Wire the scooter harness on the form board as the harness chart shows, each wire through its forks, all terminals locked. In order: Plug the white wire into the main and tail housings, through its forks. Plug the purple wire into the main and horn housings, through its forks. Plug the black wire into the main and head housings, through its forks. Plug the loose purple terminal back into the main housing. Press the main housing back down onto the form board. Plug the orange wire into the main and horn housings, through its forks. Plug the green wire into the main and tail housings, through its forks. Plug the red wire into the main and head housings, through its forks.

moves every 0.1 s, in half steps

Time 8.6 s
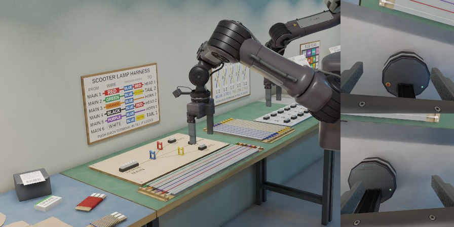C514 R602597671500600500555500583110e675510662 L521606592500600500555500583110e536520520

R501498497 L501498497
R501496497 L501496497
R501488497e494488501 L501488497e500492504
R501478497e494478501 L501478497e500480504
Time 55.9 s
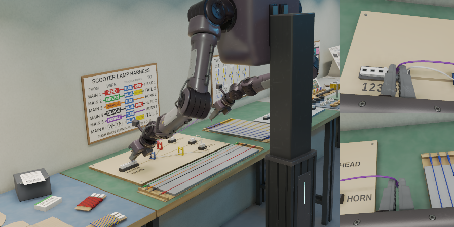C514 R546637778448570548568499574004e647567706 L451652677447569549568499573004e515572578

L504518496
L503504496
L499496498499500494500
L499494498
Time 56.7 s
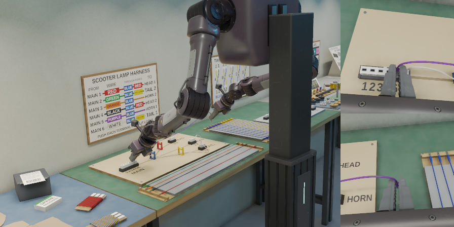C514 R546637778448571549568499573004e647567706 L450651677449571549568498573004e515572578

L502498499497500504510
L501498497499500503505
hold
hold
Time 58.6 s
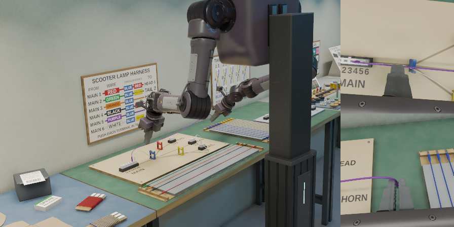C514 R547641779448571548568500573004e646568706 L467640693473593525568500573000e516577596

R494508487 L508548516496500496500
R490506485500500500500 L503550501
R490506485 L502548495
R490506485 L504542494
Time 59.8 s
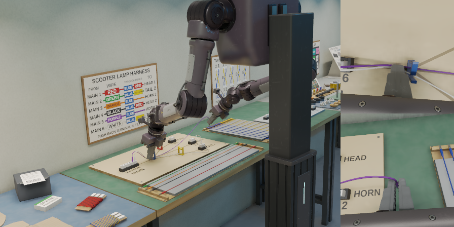C514 R544641771449572547568500573004e645569704 L468659696475594523568500573000e514578603

R534496452495500494500 L490498507
R531514429492500493500 L496496502
R503530434495500494500 L499496498
R466538454 L499494498
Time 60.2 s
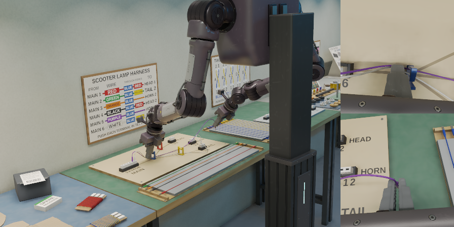C514 R549644759453577544568500573004e650568699 L467658697474594523568500573000e513578605

R437516482504500503500 L500474496
R425484497505500506500 L502448495
R422468501506500508500 L504440491498506501500
R426468494506500508500 L504442489497514504515
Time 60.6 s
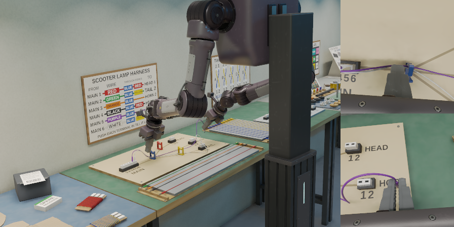C514 R533643758450573546568500573004e640573699 L467649696475594523569501572000e514578601

R435474481504500504500e456512506 L497454486494524505500
R446482467504500503500 L493468486490530507500
R458490456 L489480487491532509500
R469498451 L490484489491534509500
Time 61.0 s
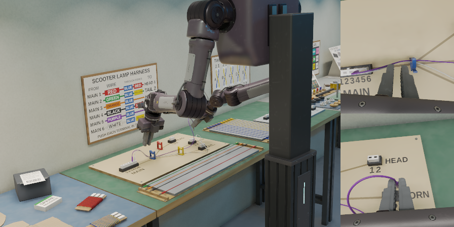C514 R521640751448571548568500573004e632575698 L465641693475594523582508556015e512577597

R480508465 L492488488490534507500
R492520484 L492488488492532506500
R499522494 L490488489493532508500
R504518498 L490490489491534509500
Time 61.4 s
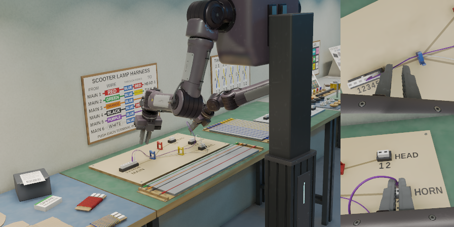C514 R518643747448571548568500573004e629576696 L463639691475594524593517532015e509576595

R502510499 L491490491491534509500e473492495
L490488489491532509500
L490488489491532509500
L490488489490532507500
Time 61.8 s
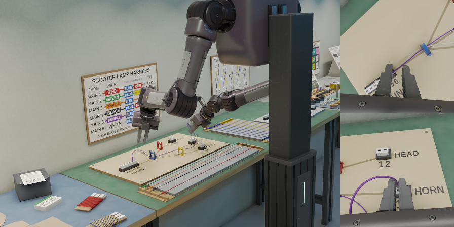C514 R518645747448571548568500573004e628577696 L461637689474594523597525507015e504574594

L493490490492528506500
L495492494496520504500
L498496496497512504500
hold
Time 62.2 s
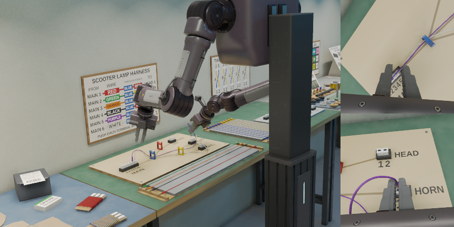C514 R518645747448571548568500573004e628577696 L459636688475594523596528490015e502573593

L502498499500500500500
hold
hold
R502506499
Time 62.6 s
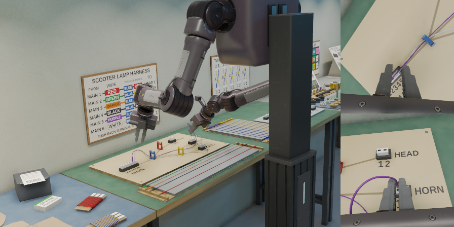C514 R518645747448571548568500573004e628577696 L459635688475594523595528490015e502573593

R502514499
R502516499
R502514499
R502514499
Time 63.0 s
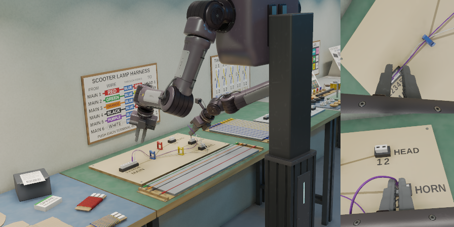C514 R518648747448571548568500573004e627577696 L459636688475594523595528490015e502573593

R504518498
R505524497
R505530497
R507526496
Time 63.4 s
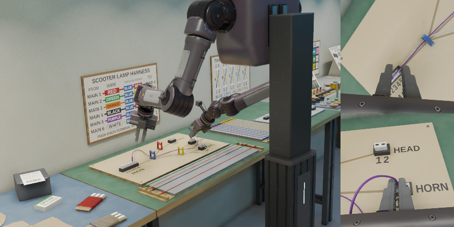C514 R518651747447570549568500573004e626577695 L459635687475594523595528490015e502573593

R505518497
R504506498
R502498499
R502496499
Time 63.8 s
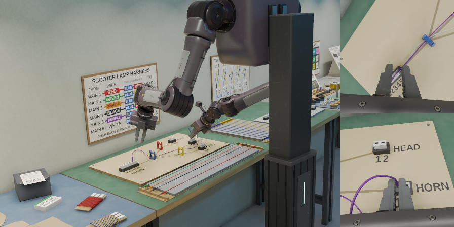C514 R518652747448570549568500573004e625577695 L459636688475594523595528490015e502573593

hold
hold
hold
hold
R502500499500500500510
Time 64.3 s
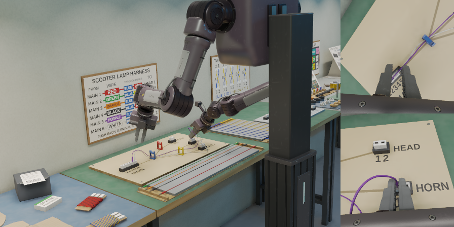C514 R518651747448571548568500573004e626577696 L459635688475594523595528490015e502573593

R502500499501500502505
hold
hold
hold
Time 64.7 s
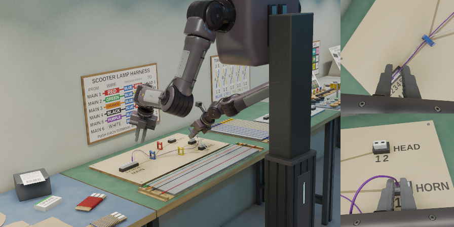C514 R518652747448570548568500573009e626577695 L459636688475594523595528490015e502573593

hold
hold
R511486490 L505498487497504508500
R522474482501498497500 L509498473493508517500
R534470479505494488500 L511498459489512523500
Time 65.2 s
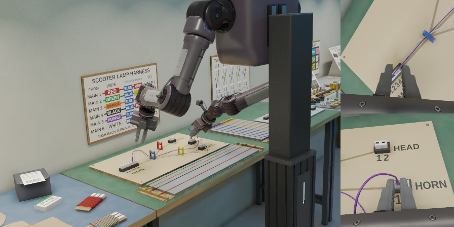C514 R520649745448571548568499574009e629577695 L459635685470593522593534486015e499570589

R539470479509488478500 L514496453487516529500
R538476483511486472500 L514498451487518531500
R537482488512486470500e517488530 L512498452486516529500
R534486492510486471500 L511498454487516529500
